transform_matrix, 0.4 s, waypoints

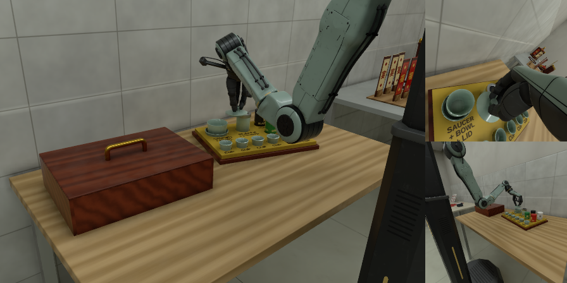R 582 -183 149, 1 -4 -100, 34 -94 4, 11, tips 19 37 149, 31 68 150, 8 68 150, -14 51 68. Base. Camera -281 771 555, 66 -64 -40, -69 -73 3
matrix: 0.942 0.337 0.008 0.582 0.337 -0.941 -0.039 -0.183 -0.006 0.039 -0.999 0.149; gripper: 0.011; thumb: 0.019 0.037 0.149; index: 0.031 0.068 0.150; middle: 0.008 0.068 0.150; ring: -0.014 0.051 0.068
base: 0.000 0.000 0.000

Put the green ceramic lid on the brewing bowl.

matrix: 0.932 0.363 0.013 0.642 0.363 -0.931 -0.037 -0.149 -0.001 0.039 -0.999 0.123; gripper: 0.000; thumb: 0.020 0.052 0.145; index: 0.029 0.060 0.148; middle: 0.007 0.062 0.147; ring: -0.014 0.052 0.068
